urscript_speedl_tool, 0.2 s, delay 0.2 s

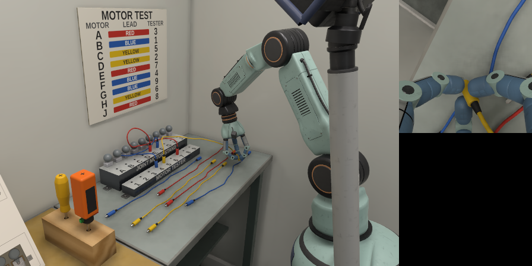R 173 546 1120, 28 94 -17, -82 33 48, 7, tips 0 -10 142, 11 5 134, -12 5 134. Base. Camera 587, 1 37 93, 100 -3 0

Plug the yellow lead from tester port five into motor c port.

speedl(in_tool([0.123, 0.096, -0.158, -0.40, 0.00, 0.00]), a=5)
rq_move(255)
set_thumb([0.000, 0.000, 0.000])
set_index([0.000, 0.000, 0.000])
set_middle([0.000, 0.000, 0.000])
set_base([0.000, 0.000, 0.00])
